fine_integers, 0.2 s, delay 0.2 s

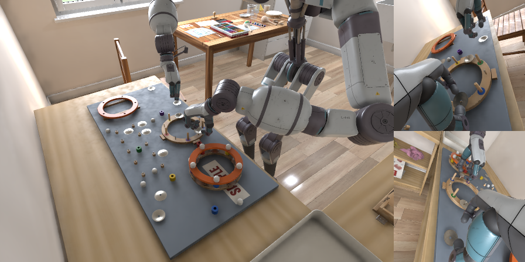R 516 -199 817, 1 2 -100, 42 91 2, 24, tips 24 27 133, 25 90 135, 8 54 93. L 575 75 810, 1 -2 -100, -42 91 -3, 15, tips 24 -32 134, 26 -82 135, 8 -54 85. Base. Camera 989 676 1428, -43 -63 -64, -82 57 -1
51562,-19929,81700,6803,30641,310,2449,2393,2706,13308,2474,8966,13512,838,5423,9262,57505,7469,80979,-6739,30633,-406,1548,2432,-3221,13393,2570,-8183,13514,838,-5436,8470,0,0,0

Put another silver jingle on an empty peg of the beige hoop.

51345,-19943,77695,6799,30623,312,2445,2401,2717,13314,2439,8969,13502,839,5425,9275,57629,7476,80162,-6739,30632,-411,94,2421,-3450,13246,2630,-7773,13353,835,-5400,8515,-2,0,1
